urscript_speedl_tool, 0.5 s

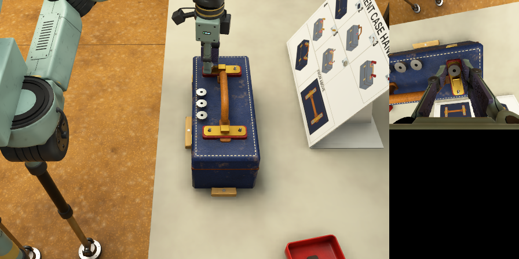R 27 671 749, 0 100 0, 16 0 99, 30. Base. Camera 1639, -1 78 62, 100 1 0

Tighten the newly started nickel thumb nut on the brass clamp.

speedl(in_tool([0.000, 0.000, -0.003, 0.00, 0.00, -0.98]), a=5)
rq_move(190)
set_base([0.000, 0.000, 0.000])
